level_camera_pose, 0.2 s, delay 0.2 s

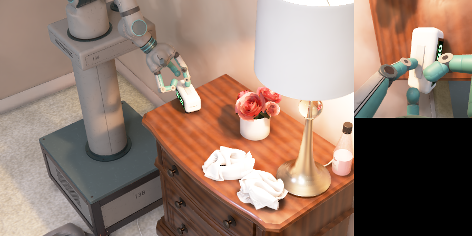R -44 1233 1725, 63 76 -15, -75 64 17, 19, tips 0 0 179, 25 14 132, -25 14 132. Camera 2033, -4 63 78, 100 6 0
R489808681563576485425564517019t500500500i500500500m500500500

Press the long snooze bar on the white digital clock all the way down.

R489811681563576485425565517018m501499500
